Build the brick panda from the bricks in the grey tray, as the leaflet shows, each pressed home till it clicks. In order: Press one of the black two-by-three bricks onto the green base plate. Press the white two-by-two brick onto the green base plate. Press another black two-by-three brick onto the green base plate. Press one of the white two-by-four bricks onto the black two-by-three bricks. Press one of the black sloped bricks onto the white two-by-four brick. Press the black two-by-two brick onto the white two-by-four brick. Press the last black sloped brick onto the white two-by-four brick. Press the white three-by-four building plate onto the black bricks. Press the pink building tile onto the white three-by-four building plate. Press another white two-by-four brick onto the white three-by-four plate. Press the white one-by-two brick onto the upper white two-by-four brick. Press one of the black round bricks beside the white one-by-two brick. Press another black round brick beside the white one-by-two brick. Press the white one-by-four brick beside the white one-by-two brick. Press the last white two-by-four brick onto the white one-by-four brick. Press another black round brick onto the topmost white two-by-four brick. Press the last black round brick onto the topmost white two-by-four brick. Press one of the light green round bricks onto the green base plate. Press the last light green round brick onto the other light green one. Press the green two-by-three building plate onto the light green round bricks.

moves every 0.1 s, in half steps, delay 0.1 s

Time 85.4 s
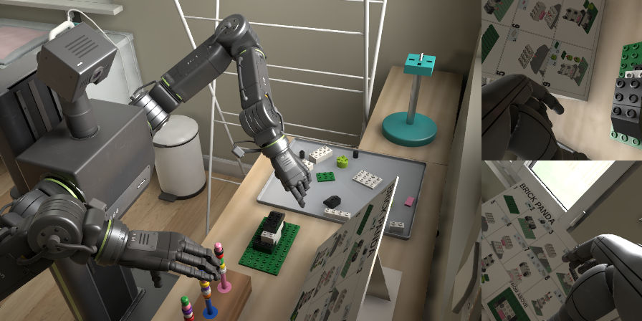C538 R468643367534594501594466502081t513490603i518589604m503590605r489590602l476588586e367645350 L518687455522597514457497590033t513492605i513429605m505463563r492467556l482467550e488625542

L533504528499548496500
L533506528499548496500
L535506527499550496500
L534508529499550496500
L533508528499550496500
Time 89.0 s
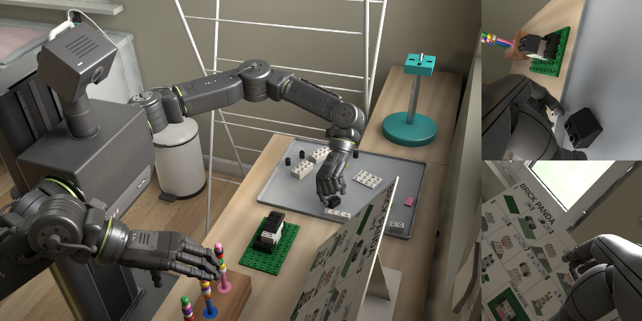C538 R468643367534594501594466502081t513490603i518589604m503590605r489590602l476588586e367645350 L543706473522593470580500560030t513491605i513432605m505463563r492467556l482467550e497659545

L497508501t500496500i500505500
Lt500496500i500504500
Lt500496500i500504500
Lt500495500i500504500
L499496502t500495500i500504500
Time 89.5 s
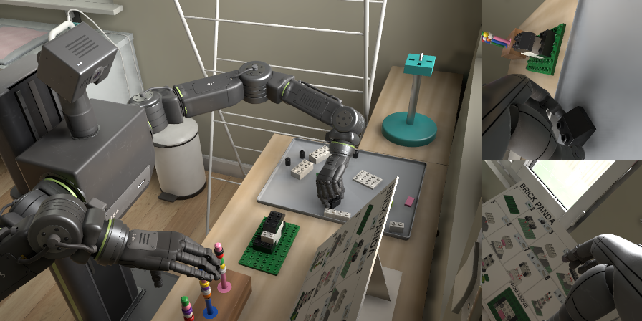C538 R468643367534594501594466502081t513490603i518589604m503590605r489590602l476588586e367645350 L543709473522593470580500560021t513484605i513439605m505463563r492467556l482467550e498660545

L499484502t500495500i500504500
L499470502t500494499i500506499m500500499r500500499l501500499
L497456501t500488497i501513497m500500497r500500498l501500498
L497452501t501482494i502518494r500500497
L497464501m500500497l501500498
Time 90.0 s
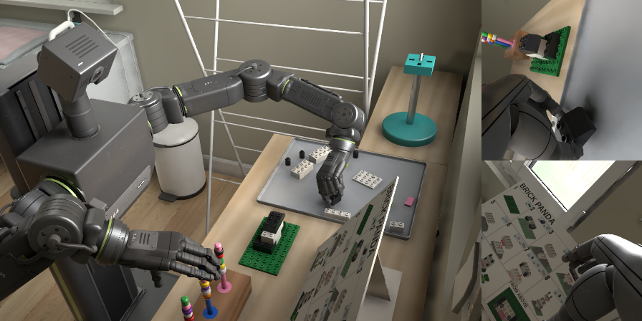C538 R468643367534594501594466502081t513490603i518589604m503590605r489590602l476588586e367645350 L543705473522593470580500560016t513481605i513441605m505463562r492467555l482467549e497658545

Lt502481495i503519494m500500497r500500498l500500498
Lr500500498
Lm500500497r500500498l500500498
hold
L498496499500498500500m500500497r500500498l500499498
